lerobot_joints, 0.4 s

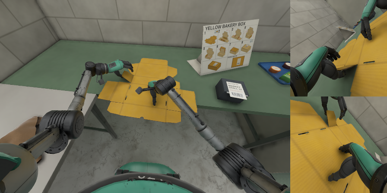R joints 30 12 -40 100 8 -75 28, 514 -4 15, 3 1 -100, 96 28 3, 96, tips 17 -12 123, 21 106 124, 4 106 124, -13 107 122, -28 104 102. L joints 46 12 1 50 79 -68 -90, 665 162 48, 38 -45 -81, -34 75 -58, 51, tips 17 -15 125, 21 -80 125, 4 -80 125, -12 -81 122, -27 -83 109. Torso joints 258. Base. Head 4 46. Camera 125 6 504, 61 5 -79, 7 -100 -1
{"right_j1.pos": 30.0, "right_j2.pos": 12.3, "right_j3.pos": -40.4, "right_j4.pos": 100.1, "right_j5.pos": 8.3, "right_j6.pos": -75.1, "right_j7.pos": 27.7, "right_grip.pos": 100, "right_thumb_x.pos": 17.2, "right_thumb_y.pos": -11.7, "right_thumb_z.pos": 122.7, "right_index_x.pos": 21.1, "right_index_y.pos": 105.7, "right_index_z.pos": 124.2, "right_middle_x.pos": 3.8, "right_middle_y.pos": 106.1, "right_middle_z.pos": 124.5, "right_ring_x.pos": -12.5, "right_ring_y.pos": 106.7, "right_ring_z.pos": 121.6, "right_little_x.pos": -28.2, "right_little_y.pos": 104.4, "right_little_z.pos": 102.2, "left_j1.pos": 45.8, "left_j2.pos": 11.9, "left_j3.pos": 1.3, "left_j4.pos": 49.8, "left_j5.pos": 79.4, "left_j6.pos": -67.8, "left_j7.pos": -90.4, "left_grip.pos": 53, "left_thumb_x.pos": 17.3, "left_thumb_y.pos": -14.5, "left_thumb_z.pos": 125.0, "left_index_x.pos": 20.8, "left_index_y.pos": -80.0, "left_index_z.pos": 125.3, "left_middle_x.pos": 3.9, "left_middle_y.pos": -80.5, "left_middle_z.pos": 125.3, "left_ring_x.pos": -12.4, "left_ring_y.pos": -81.1, "left_ring_z.pos": 121.7, "left_little_x.pos": -27.4, "left_little_y.pos": -82.5, "left_little_z.pos": 109.4, "t1.pos": 258.2, "forward.pos": 0.0, "left.pos": 0.0, "turn_left.pos": 0.0, "pan.pos": 4.0, "tilt.pos": 46.0}

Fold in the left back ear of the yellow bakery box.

{"right_j1.pos": 29.4, "right_j2.pos": 12.4, "right_j3.pos": -40.7, "right_j4.pos": 99.3, "right_j5.pos": 7.9, "right_j6.pos": -73.9, "right_j7.pos": 28.1, "right_grip.pos": 100, "right_thumb_x.pos": 22.2, "right_thumb_y.pos": -9.2, "right_thumb_z.pos": 122.7, "right_index_x.pos": 21.1, "right_index_y.pos": 105.6, "right_index_z.pos": 124.3, "right_middle_x.pos": 5.0, "right_middle_y.pos": 105.6, "right_middle_z.pos": 126.6, "right_ring_x.pos": -12.6, "right_ring_y.pos": 106.7, "right_ring_z.pos": 121.6, "right_little_x.pos": -28.2, "right_little_y.pos": 104.3, "right_little_z.pos": 102.2, "left_j1.pos": 48.0, "left_j2.pos": 12.9, "left_j3.pos": -13.3, "left_j4.pos": 61.1, "left_j5.pos": 65.8, "left_j6.pos": -64.8, "left_j7.pos": -68.4, "left_grip.pos": 52, "left_thumb_x.pos": 16.6, "left_thumb_y.pos": -15.7, "left_thumb_z.pos": 124.2, "left_index_x.pos": 20.8, "left_index_y.pos": -80.2, "left_index_z.pos": 125.3, "left_middle_x.pos": 3.9, "left_middle_y.pos": -80.4, "left_middle_z.pos": 125.3, "left_ring_x.pos": -12.5, "left_ring_y.pos": -80.7, "left_ring_z.pos": 121.7, "left_little_x.pos": -27.4, "left_little_y.pos": -82.6, "left_little_z.pos": 109.3, "t1.pos": 257.4, "forward.pos": 0.0, "left.pos": 0.2, "turn_left.pos": 0.0, "pan.pos": 3.9, "tilt.pos": 45.9}
